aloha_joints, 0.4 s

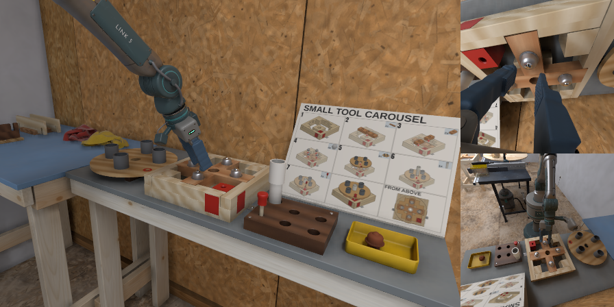R joints 4 28 103 0 20 17, 686 -46 932, 48 -3 -87, 33 93 15, 38. Torso joints 101. Camera 102 -562 1182, 79 55 -28, 58 -82 4
[0.071, 0.488, 1.800, 0.003, 0.344, 0.302, 0.42, 0.101]

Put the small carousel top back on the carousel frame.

[-0.036, 0.450, 1.755, 0.016, 0.428, 0.198, 0.70, 0.101]
